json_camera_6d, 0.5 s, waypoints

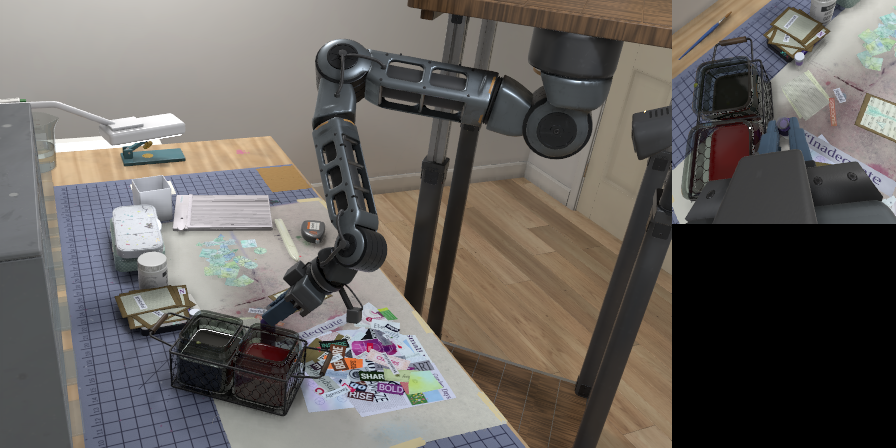R -114 164 1249, -70 54 47, 22 -46 86, 17. Camera 850, 8 -87 -48
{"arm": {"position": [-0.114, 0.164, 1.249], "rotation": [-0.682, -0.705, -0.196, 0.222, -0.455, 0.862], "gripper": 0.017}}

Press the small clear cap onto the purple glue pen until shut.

{"arm": {"position": [-0.114, 0.159, 1.247], "rotation": [-0.698, -0.692, -0.186, 0.222, -0.456, 0.862], "gripper": 0.000}}
